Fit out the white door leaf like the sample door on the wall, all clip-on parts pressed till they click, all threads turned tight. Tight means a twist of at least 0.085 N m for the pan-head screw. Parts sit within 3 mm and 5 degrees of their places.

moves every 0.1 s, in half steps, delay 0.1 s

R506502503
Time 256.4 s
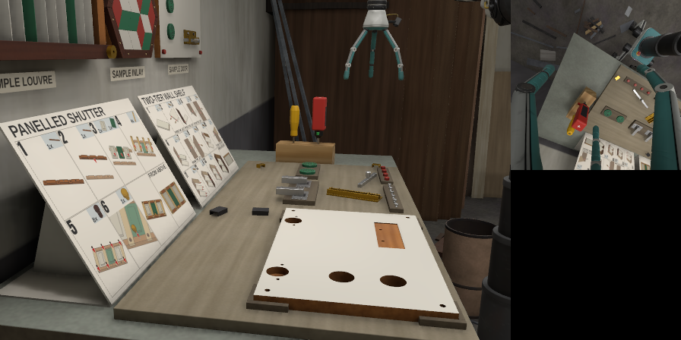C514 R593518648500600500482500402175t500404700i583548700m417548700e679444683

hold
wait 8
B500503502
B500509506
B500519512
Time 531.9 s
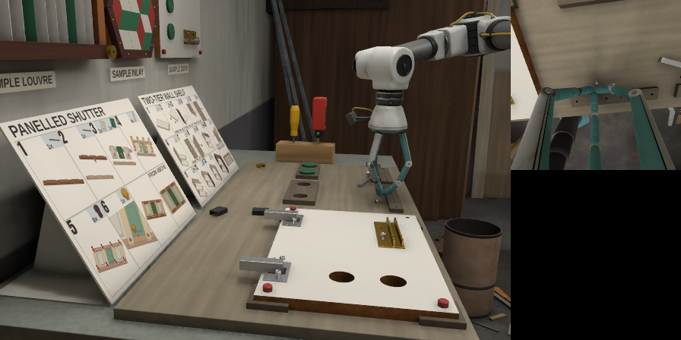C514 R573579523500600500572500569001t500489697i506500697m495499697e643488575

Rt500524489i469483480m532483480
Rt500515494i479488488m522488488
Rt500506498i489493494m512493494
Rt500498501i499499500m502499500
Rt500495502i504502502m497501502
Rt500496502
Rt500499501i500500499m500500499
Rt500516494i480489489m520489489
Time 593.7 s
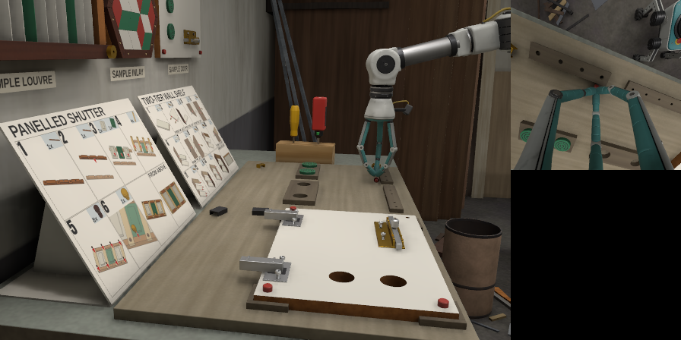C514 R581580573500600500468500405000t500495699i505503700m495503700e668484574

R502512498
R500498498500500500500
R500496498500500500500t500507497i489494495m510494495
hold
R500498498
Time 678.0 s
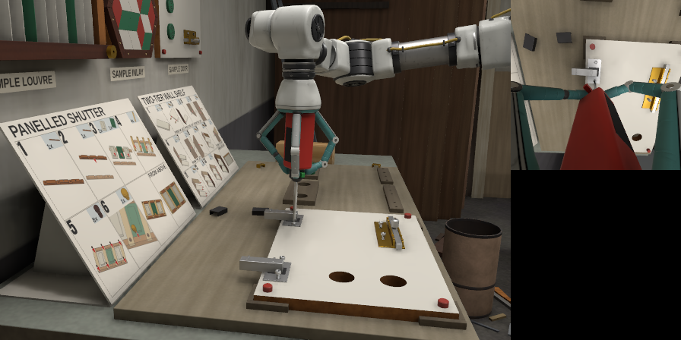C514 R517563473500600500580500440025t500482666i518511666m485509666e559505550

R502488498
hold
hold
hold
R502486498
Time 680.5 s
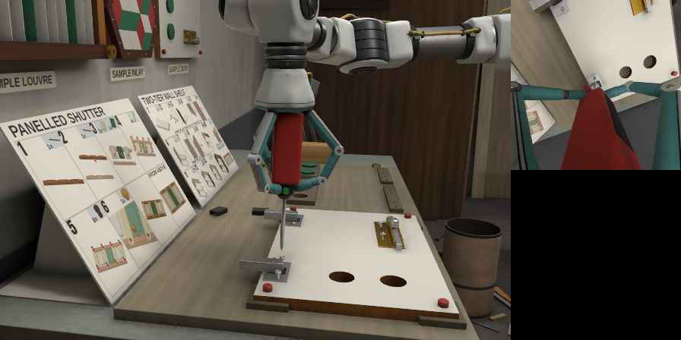C514 R508557425500600500543500410025t500482666i518511666m485509666e552497502

R504506503
R506516503i471486479m521485484
R505522505
R504518501
R504512501
R502510498
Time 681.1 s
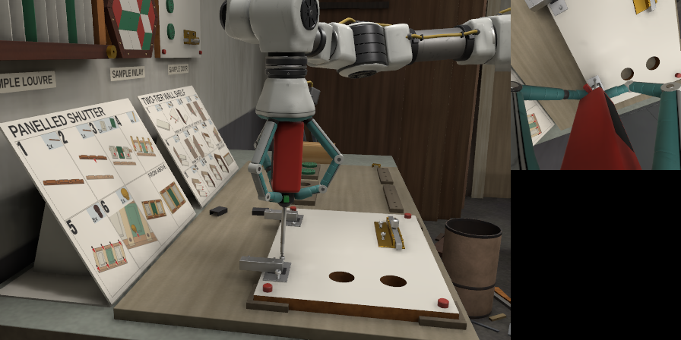C514 R508561426500600500543500410025t500481666i518510666m485509666e552499503

R502512498
R502510498
R502508498
hold
R502508498
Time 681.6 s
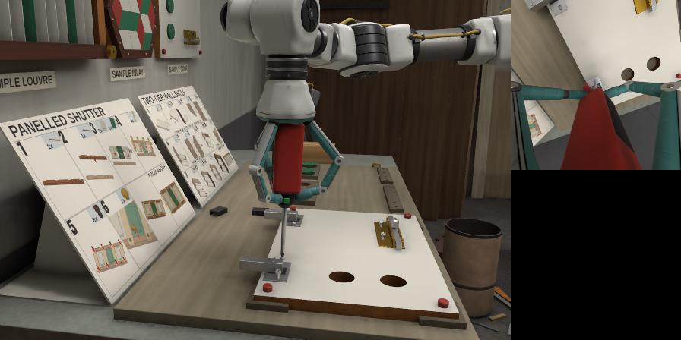C514 R508561426500600500543500410025t500481666i518510666m485508666e552499503

hold
R502508498
hold
hold
R502508498
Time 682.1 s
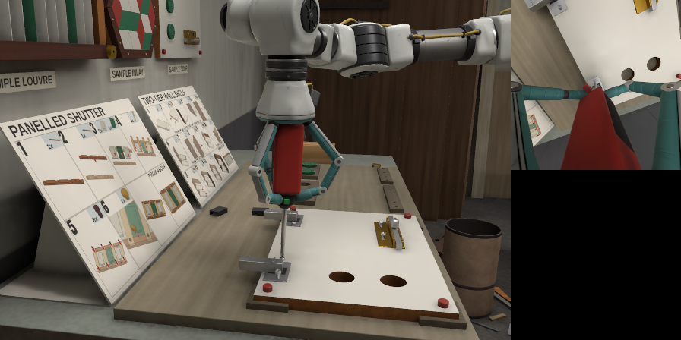C514 R508561426500600500543500410025t500481666i518510666m485508666e552499502

hold
hold
R502508498
hold
R502508498
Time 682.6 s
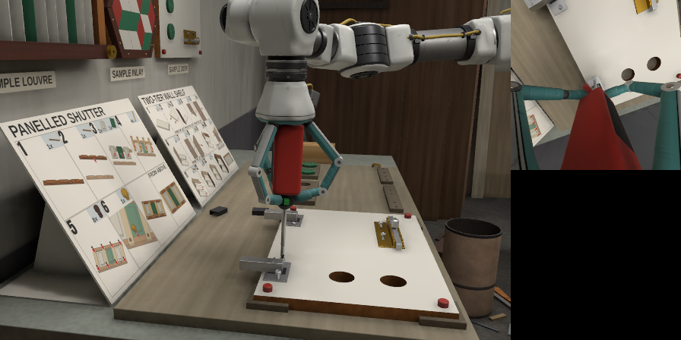C514 R508561426500600501543500410025t500481666i518510666m485508666e552499502

hold
R502508498
hold
R502508498
hold
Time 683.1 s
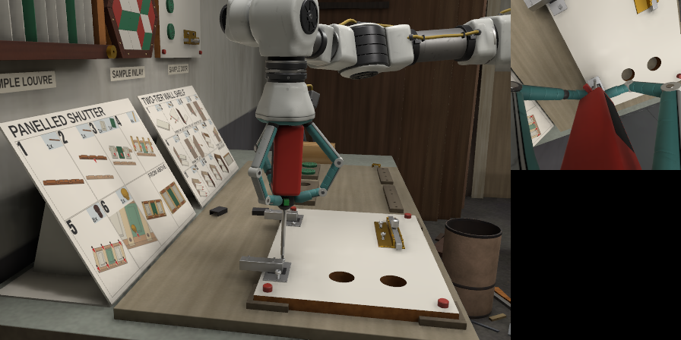C514 R508562426500600501543500410025t500481666i518510666m485508666e552499502

R502508498
hold
R502508498
hold
R502508498
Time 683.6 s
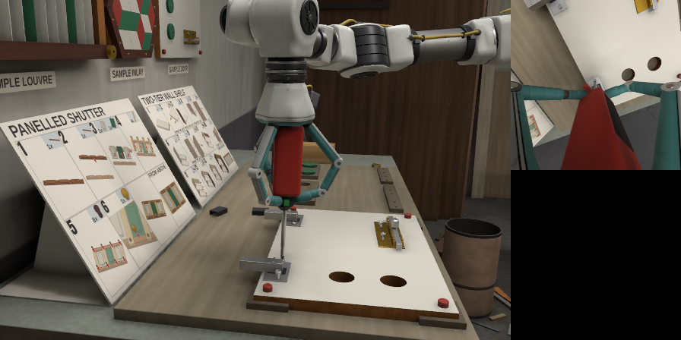C514 R508562426500600501543500410025t500481666i518510666m485508666e552499502

hold
R502508498
hold
R502508498
hold
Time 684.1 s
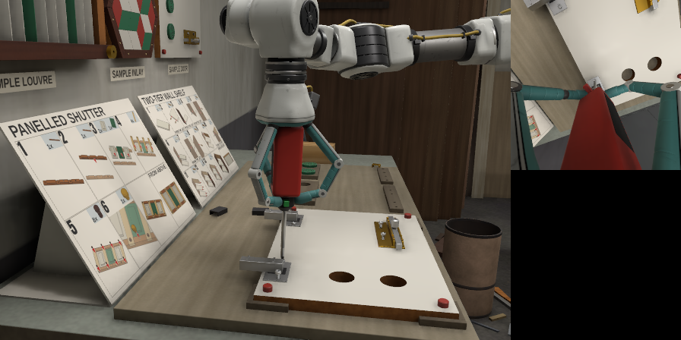C514 R508562426500600501543500410025t500481666i518510666m485508666e552499502

R502508498
hold
R502508498
hold
R502508498
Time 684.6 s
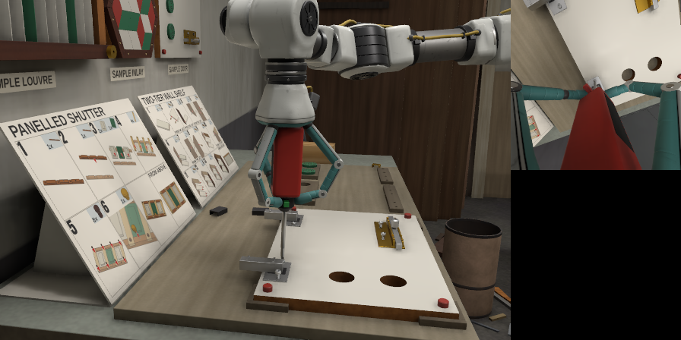C514 R508562426500600501543500410025t500481666i518510666m485508666e552499502

R504508499i471487480
hold
R502508498
hold
R502508498
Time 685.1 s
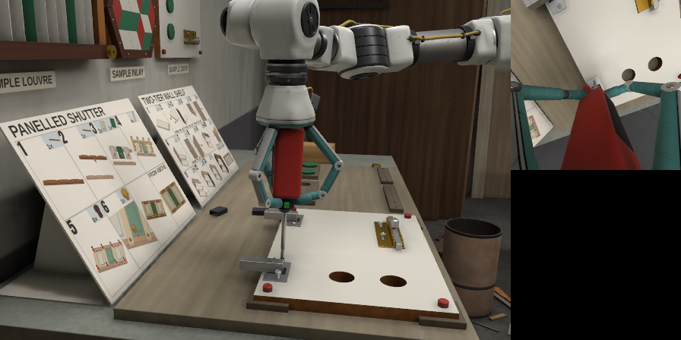C514 R508563426500600501543500410025t500481666i518510666m485508666e552500503

hold
hold
hold
hold
hold
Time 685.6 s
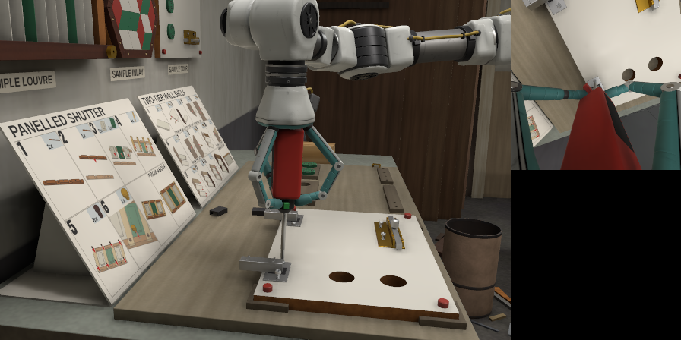C514 R508563426500600501543500410025t500481666i518510666m485508666e552500503

R502508498
hold
hold
hold
R504508499i471489481
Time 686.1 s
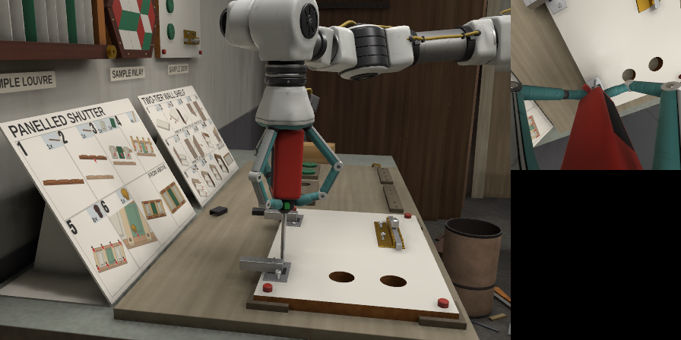C514 R508563426500600501544500410025t500481666i520509666m487510666e552500502

hold
hold
R504504499t500520488i470491481m518482484
R504500499
R504498499500500500500
R504498499498496500500
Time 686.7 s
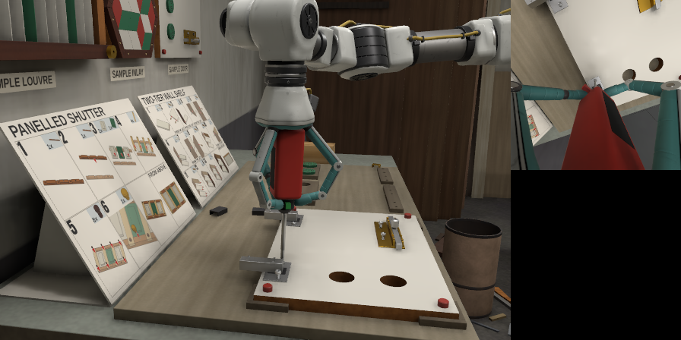C514 R508563426500600501544501410025t500482666i520509666m487510666e552500503

R506498499498486500500
R506496499498476500500
R506496499500468500500
R504496499500466500500i469489479
R504494499500474500500
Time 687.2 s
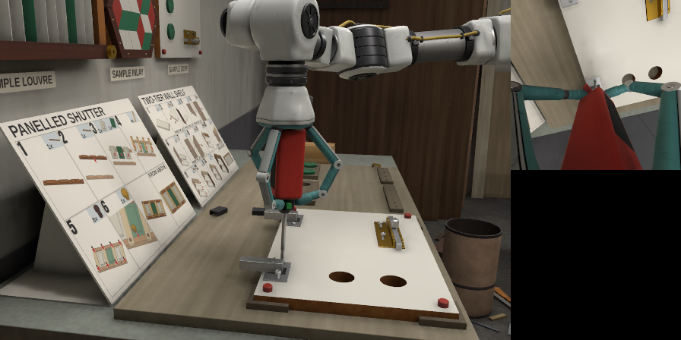C514 R509563426500600500558500418025t500482666i518510666m486509666e552500503

R502492498500482500500
R502488498
R502484498
hold
hold
